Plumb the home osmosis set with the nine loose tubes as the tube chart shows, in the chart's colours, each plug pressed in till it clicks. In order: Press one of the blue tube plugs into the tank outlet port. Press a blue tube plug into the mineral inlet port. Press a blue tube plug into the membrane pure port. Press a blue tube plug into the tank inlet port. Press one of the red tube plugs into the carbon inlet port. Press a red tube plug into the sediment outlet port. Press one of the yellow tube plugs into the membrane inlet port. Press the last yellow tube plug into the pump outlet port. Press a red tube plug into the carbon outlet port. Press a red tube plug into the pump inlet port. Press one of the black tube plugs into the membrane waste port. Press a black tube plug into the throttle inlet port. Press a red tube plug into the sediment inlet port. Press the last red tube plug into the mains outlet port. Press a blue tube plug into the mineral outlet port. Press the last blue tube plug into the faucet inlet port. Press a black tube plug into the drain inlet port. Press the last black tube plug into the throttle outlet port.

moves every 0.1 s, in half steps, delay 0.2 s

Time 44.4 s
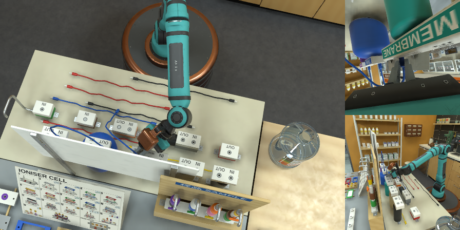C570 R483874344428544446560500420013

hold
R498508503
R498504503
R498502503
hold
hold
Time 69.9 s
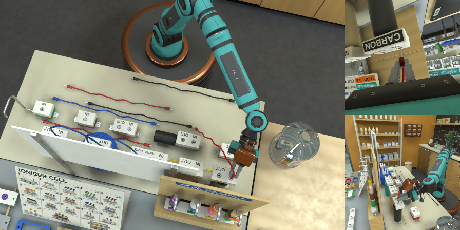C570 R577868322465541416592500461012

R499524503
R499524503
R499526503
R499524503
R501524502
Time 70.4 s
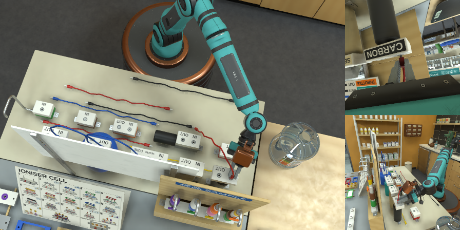C570 R577872322465540416592500461012

hold
hold
hold
R498506501
R498500501
R498498501
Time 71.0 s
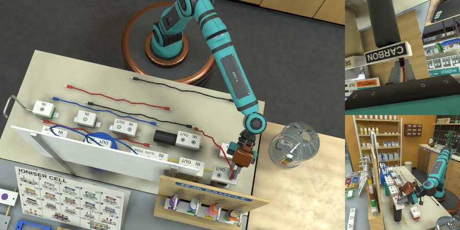C570 R577874322464539415592500461012

hold
hold
hold
hold
R501494502500500500509
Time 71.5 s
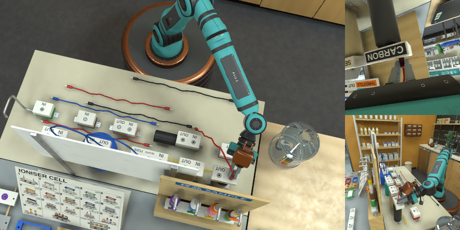C570 R577874322464541416592500461012

R501490502500500500515
hold
R499490503
hold
hold
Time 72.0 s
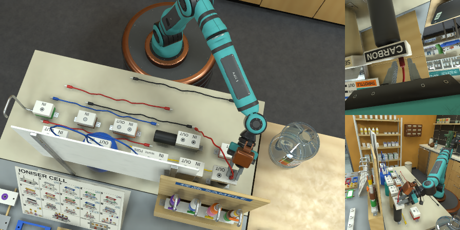C570 R577873322464541416592500461027

hold
R505482528504500498500
R511472556508502499500
R508478592519506499500
R498498618530508498500
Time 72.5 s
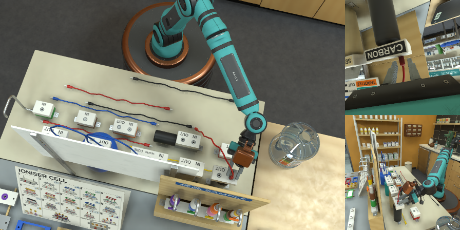C570 R578871325465543417592500461027

R484530633539512499500
R472550639546514499500
R464564642549514502500
R463568644552514502500
R462568647553514503500
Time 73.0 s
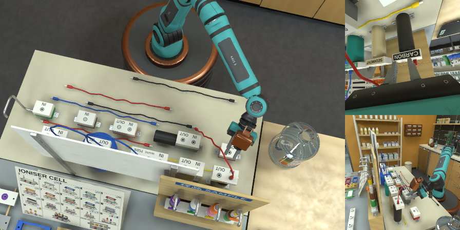C570 R576875346460559430589509456027

R463564647554516504500
R463562648552516504500
R464560649552516504500
R464560643549514503500
R464560629545514503500
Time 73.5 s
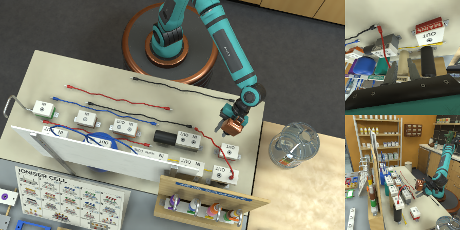C570 R569888375453577458585526454027

R464564593538512502500
R465564556528510501500
R473548526
hold
hold
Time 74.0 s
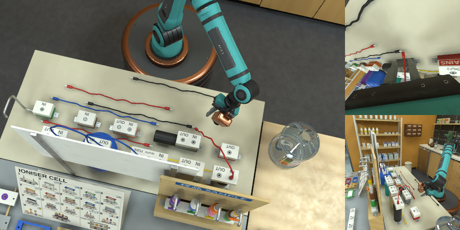C570 R562901394449584483581539456027

hold
hold
hold
hold
hold
R499498503
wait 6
R488520495490494503494
R475542488481488506500
R465558485473480508500
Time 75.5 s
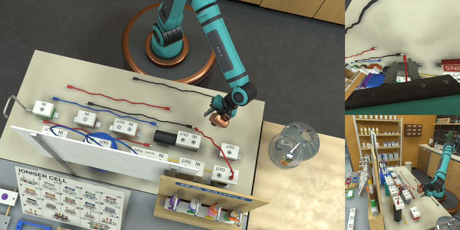C570 R561904395449585485580540456027

R460560485466476509500
R459552479469476510500
R462544470474480507500
R466532463
R470522466492494502500
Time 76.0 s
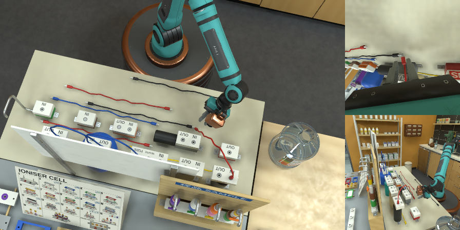C570 R554914391448577463583537459021

R478514473
R484508481
hold
hold
hold
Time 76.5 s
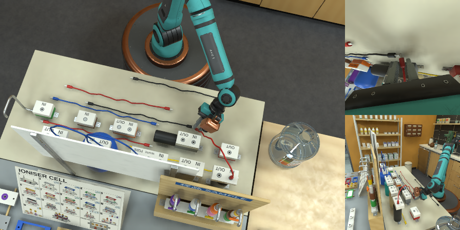C570 R549919385448574458584536461021

R499498503500500500479
hold
hold
hold
hold
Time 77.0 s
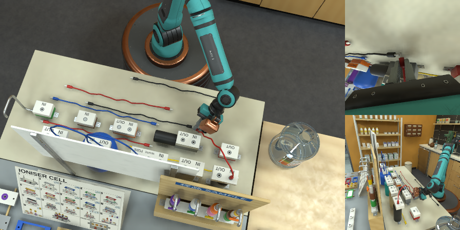C570 R549919385448574458584537461013

hold
R505476511497500499500
R512452516495502498500
R511418510487504500500
R505394496482506500500
R492380470475506499500
R484374450472506498500
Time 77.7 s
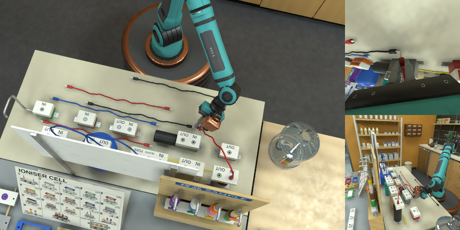C570 R550912386448573455584535459013

R475374432470504498500
R470378421470502499500
R465384411468498497500
R463390406469496495500
R460398398471492494500
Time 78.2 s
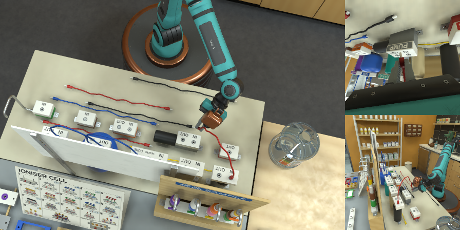C570 R547890376447566446583526451013

R458406392473490493500
R457418386474488492500
R456428382476486491500
R457442384481484490500
R458458391483484489500
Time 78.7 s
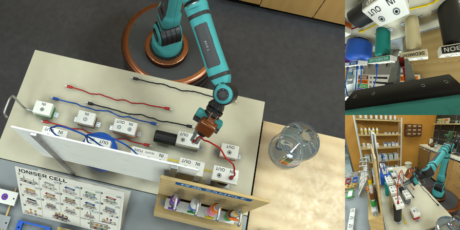C570 R539869353454556431587512451013

R465484408486484491500
R473504428489486492500
R484512457493490494500
hold
hold
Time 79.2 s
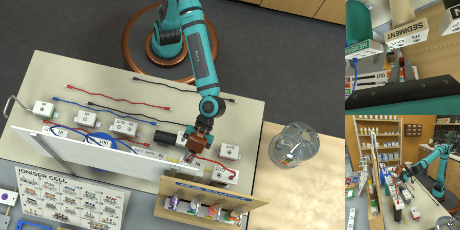C570 R532864334465551422591502460013

hold
hold
hold
hold
hold
hold
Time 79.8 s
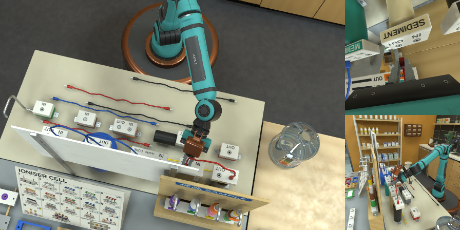C570 R531865332466551421592500461013

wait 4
R499506503497500499500
R499516503
R499522503496500500500
R499524503
R501524502
R501524502
R499524503
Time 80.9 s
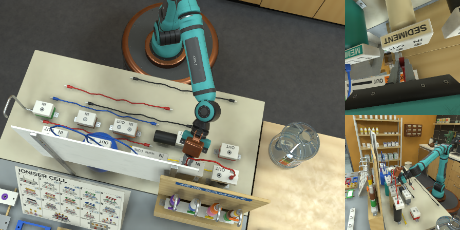C570 R531869332466549420592499461013

R499524503
R501526502
R501526502
R500524500
hold
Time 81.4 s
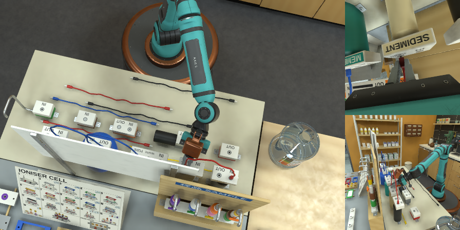C570 R531873332466548419592499461013

hold
hold
hold
hold
R500508500
R500502500
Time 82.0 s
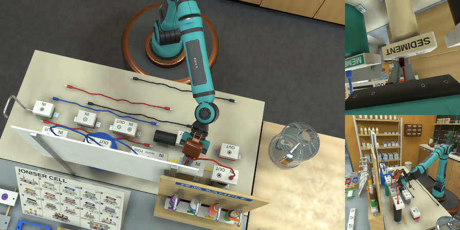C570 R531874332466548419592500461013

R500500500
hold
hold
hold
R498496501501500497509
